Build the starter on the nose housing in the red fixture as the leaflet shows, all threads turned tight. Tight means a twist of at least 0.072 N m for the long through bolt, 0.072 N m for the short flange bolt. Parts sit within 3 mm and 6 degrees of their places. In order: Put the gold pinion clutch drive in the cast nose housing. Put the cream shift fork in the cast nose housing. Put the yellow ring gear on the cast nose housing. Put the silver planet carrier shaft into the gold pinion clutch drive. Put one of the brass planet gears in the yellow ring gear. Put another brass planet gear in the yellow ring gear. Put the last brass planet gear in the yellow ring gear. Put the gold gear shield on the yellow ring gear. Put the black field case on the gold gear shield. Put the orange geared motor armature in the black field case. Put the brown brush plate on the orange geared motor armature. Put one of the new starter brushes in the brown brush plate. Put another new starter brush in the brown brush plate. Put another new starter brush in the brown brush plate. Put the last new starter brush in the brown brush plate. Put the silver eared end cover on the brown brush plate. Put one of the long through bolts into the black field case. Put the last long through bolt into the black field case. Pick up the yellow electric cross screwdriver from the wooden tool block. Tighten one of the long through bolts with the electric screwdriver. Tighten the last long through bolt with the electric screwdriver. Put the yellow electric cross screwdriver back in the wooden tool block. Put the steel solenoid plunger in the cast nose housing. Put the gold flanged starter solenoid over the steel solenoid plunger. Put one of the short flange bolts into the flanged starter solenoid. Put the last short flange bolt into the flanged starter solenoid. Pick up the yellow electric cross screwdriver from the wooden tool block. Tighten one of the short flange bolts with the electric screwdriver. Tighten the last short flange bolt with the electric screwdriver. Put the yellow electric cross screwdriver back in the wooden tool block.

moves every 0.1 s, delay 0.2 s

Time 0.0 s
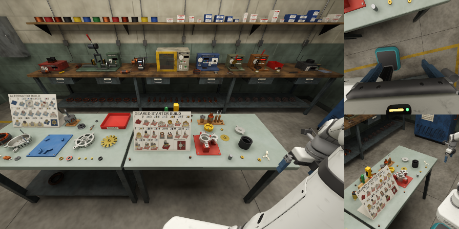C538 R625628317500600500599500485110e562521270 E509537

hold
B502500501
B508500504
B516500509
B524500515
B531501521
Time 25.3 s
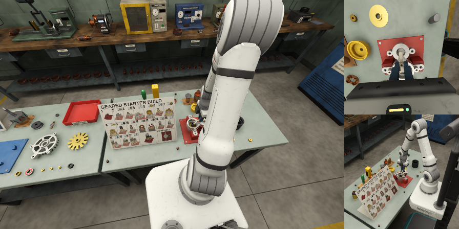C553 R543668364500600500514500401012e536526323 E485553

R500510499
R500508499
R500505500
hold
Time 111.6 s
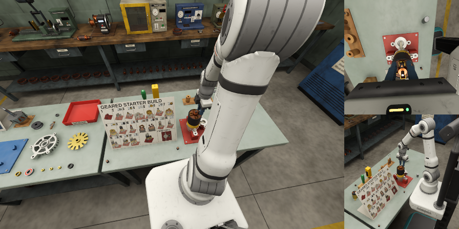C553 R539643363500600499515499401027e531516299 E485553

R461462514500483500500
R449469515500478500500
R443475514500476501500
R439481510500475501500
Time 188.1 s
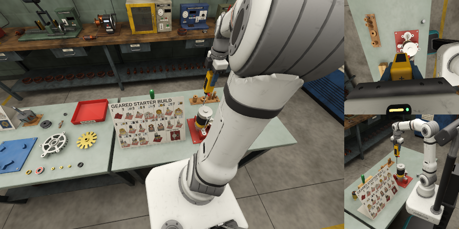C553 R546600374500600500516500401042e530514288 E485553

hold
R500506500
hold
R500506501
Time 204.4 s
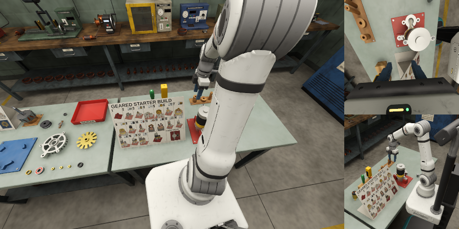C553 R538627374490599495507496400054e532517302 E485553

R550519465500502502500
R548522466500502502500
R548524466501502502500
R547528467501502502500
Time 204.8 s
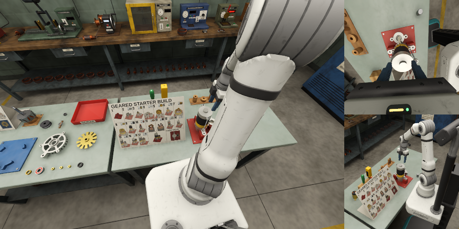C553 R560636359485599496504496400054e538516299 E485553

R546531467501502502500
R544535469501502502500
R542539472501502502500
R538544474501502502500
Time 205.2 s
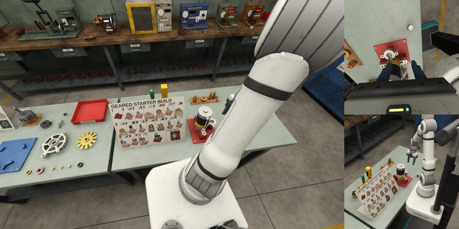C553 R576647347482598498501498400054e549519301 E485553

R532548478501502501500
R524547483
R516543489500501500500
R509535494
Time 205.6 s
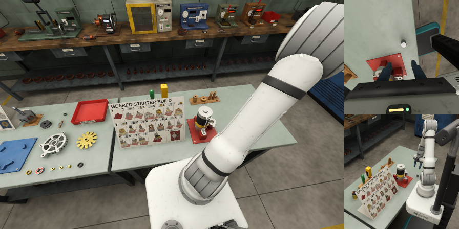C553 R590667338479598500499500400054e567527307 E485553

R504526498
R502516499
hold
hold
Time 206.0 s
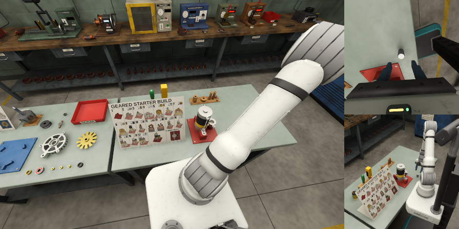C553 R591676337479598500498500400054e575534312 E485553

hold
hold
R500507501500500500486
R499516501
R499524500
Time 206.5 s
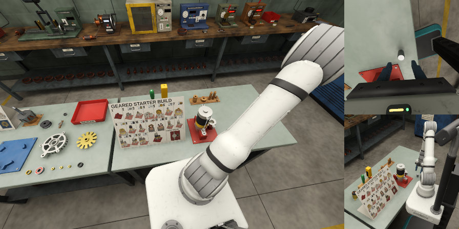C553 R592676337479598500498500400054e576535313 E485553

R500526500
R500522500
R500515500
R500508500
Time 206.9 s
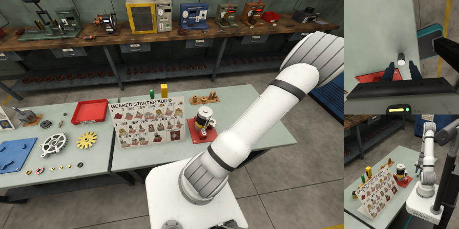C553 R591686337479598500498500400040e582541317 E485553

hold
hold
hold
R500499500500499500460
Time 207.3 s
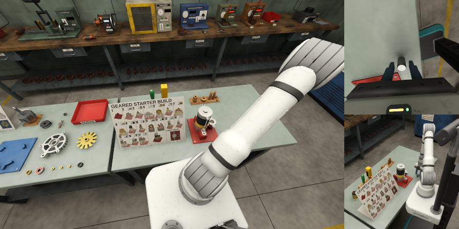C553 R592689337479598500498500400040e583543318 E485553

hold
R500500500
hold
hold
hold
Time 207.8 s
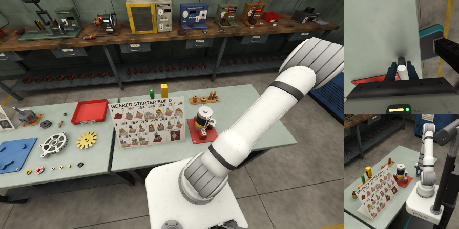C553 R592689337479598500499500400024e583543318 E485553

R499495501
R498487502
R493476507500501499500
R485466515500502499500
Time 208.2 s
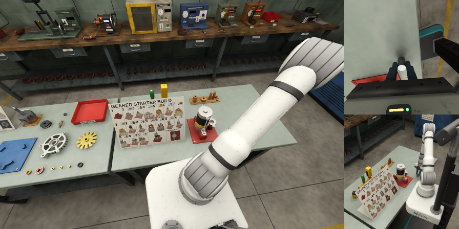C553 R591687337479598500499500400024e581541318 E485553

R476461525500503500500
R470459532500503501500
R466460536501504501500
R464463538501504501500
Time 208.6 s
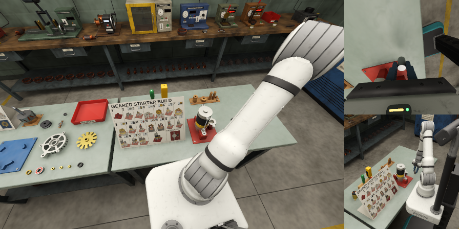C553 R583672346480598500495500400024e567531316 E485553

R465470536500504501500
R469479533500503501500
R476489526
R484500517501502501500
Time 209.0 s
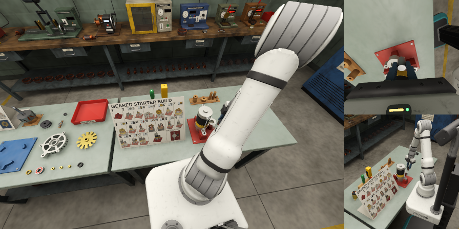C553 R569660360480598502490500400024e554526315 E485553

R492505509
R497504504
R499501501500500500500
hold
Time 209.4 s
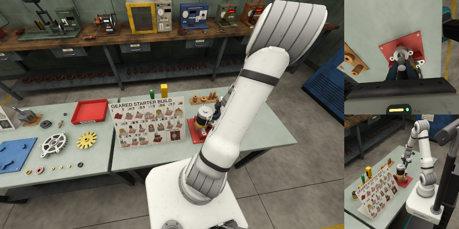C553 R564661365479598503489500401024e552526317 E485553

hold
R500507500
R500514500
R499516500
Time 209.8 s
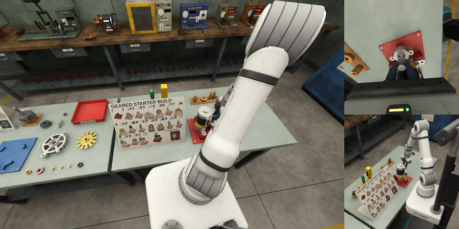C553 R564662365479598502489500401024e553527318 E485553

R500513500
R500510499
R500509499
R500505500
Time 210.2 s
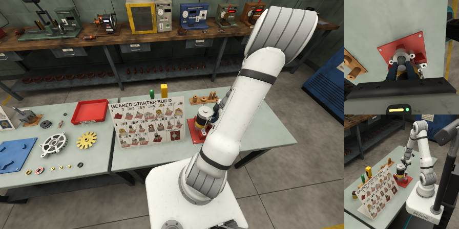C553 R564667365479598502489500401024e555530322 E485553

hold
hold
R500501500500500500540
R500500500500500500540
R500500500500500500540
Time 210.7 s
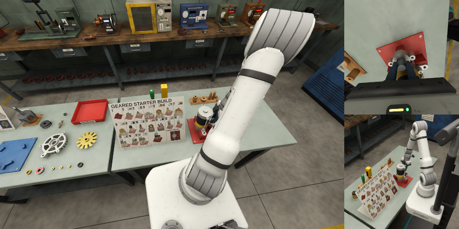C553 R564669365479598502489500401024e555531323 E485553

R500500500500500500540
R500500500500500500532
hold
hold
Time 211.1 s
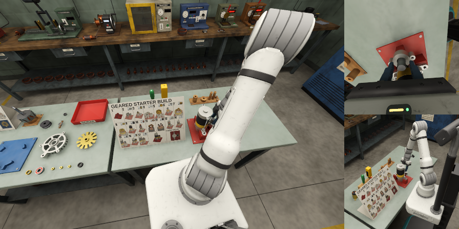C553 R564669365479598502489500401057e555531323 E485553

hold
hold
R500499500
R500495500
R500488500
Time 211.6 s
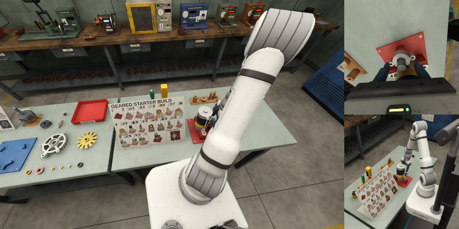C553 R564668365479598502489500401066e555531323 E485553

R500476500
R500463500
R500451500
R499442500
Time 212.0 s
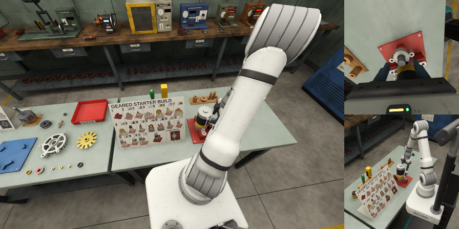C553 R564660365479598503489500401066e552526317 E485553

R494438502
R485439505
R472445509
R460453514499500500500
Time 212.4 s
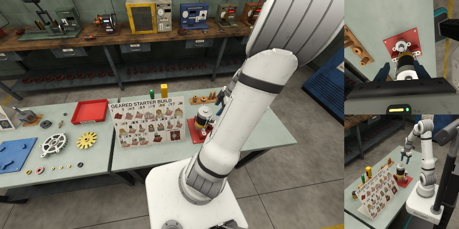C553 R562636365479598503489500401066e542518302 E485553

R450463517499500499500
R444473519
R440483519500501500500
R439490520500501500500
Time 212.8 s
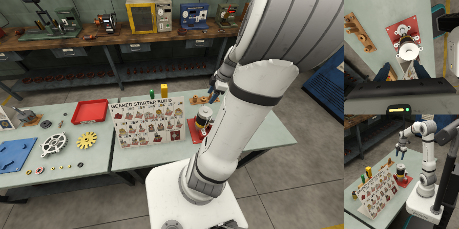C553 R544620371481598502489500401066e533515294 E485553

R438496521
R437500521500501500500
R436504521
R437508521
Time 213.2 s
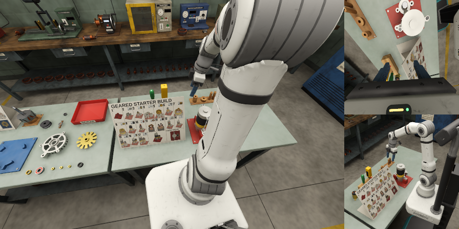C553 R519617379482598502487500401066e528515297 E485553

R437511521
R438514520
R438516520501501501500
R439519520
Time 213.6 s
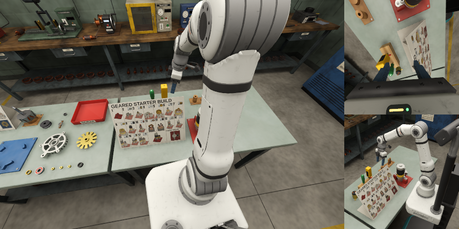C553 R494621387482598502487499401066e521518306 E485553

R439522520
R440525520
R442527519501501501500
R443530518501501502500
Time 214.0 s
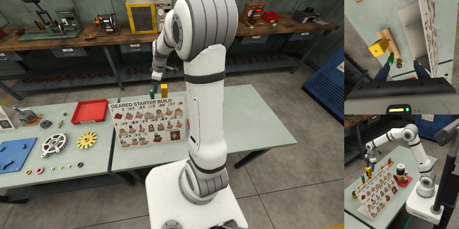C553 R470629395482598503486500401066e510525318 E485553

R445534518
R447538518
R451542517500500501500
R456545514500501502500
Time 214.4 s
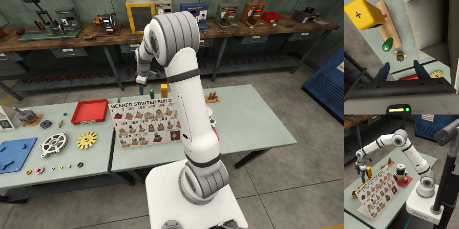C553 R448641402481598503485500401066e497536330 E485553

R465545511
R475543508
R485536505
R493527502
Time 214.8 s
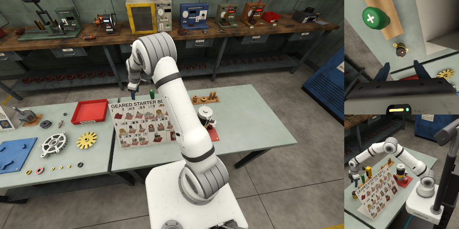C553 R433660407480598503484500401066e487549340 E485553

R498516501
hold
R501502500
hold
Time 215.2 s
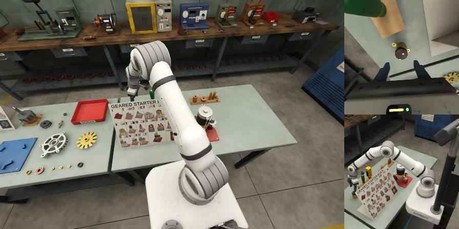C553 R432666407480598503484500401066e484554342 E485553

hold
R500509500
R501520499500499500500
R501531499
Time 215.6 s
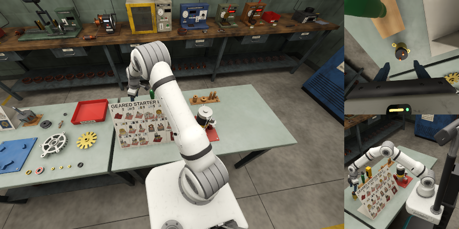C553 R432667407480598503484500401066e484554343 E485553

R501534499
R500528500
R500520500
R500510500
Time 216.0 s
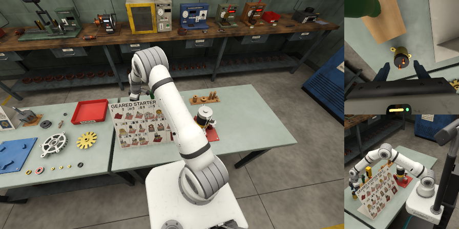C553 R432679407480598503485500401066e482561346 E485553

hold
hold
hold
hold
R500500500500500500460
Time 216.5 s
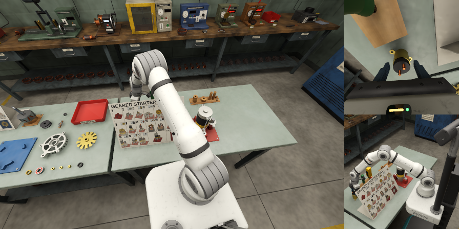C553 R432682407480598503485500401066e481563347 E485553

R500500500500500500460
R501500500500500500460
hold
R500499499500500500460
R500499500500500500460
R499502500500500500490
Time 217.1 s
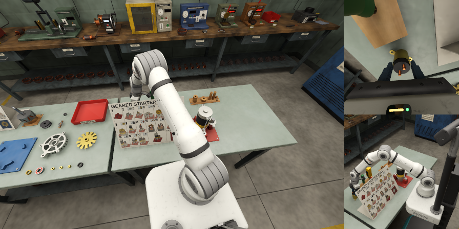C553 R432681407480598503485500401045e481562347 E485553

R499502500500500500490
R499497500500500500490
R499488500
R500473500
R501456500
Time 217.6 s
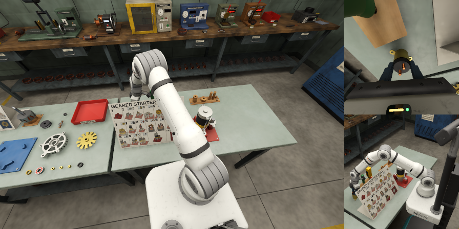C553 R432681407480598503485500401045e482562346 E485553

R504443499
R508436498500498500500
R515434496501497500500
R522436493501496499500
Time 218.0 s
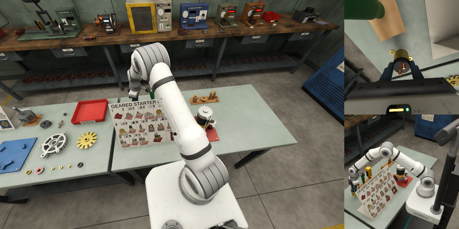C553 R434661406480598503486500401045e487550340 E485553

R529440490501495498500
R535443489500494498500
R541448487500493498500
R546452485500492498500
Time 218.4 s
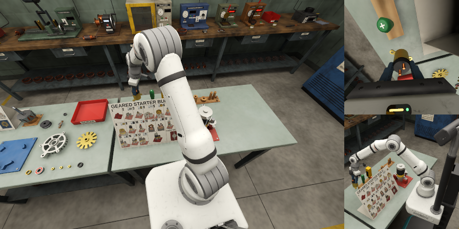C553 R444637403482598503492501400045e496536330 E485553

R550457484501491498500
R554461483500490498500
R557466482500490497500
R559471481500490497500
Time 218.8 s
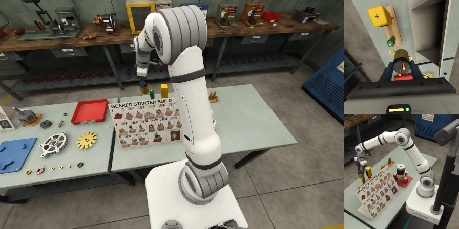C553 R464620397484599501504502400045e508525318 E485553

R560476480499489498500
R562479480499488499500
R563483480499488499500
R563486479499489499500
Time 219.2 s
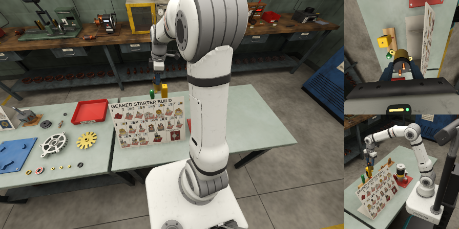C553 R487610389487599498519501402045e518519307 E485553

R563489478498489499500
R564493479498488500500
R564497480498488500500
R564500479498488501500
